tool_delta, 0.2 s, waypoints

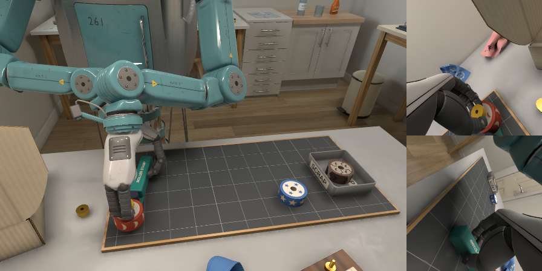R -135 420 456, -2 90 -44, 100 -1 -6, 21, tips 13 28 124, 21 64 125, 3 65 124. L -142 390 332, 0 100 0, -19 0 98, 19, tips 16 -29 123, 24 -63 125, 6 -63 124. Base. Camera 451, 0 58 82, 100 -1 0

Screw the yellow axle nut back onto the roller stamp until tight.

R507496513502502499485t508543478i499471486m501486494 L500498501499500562485t500479493i498511496m499510495
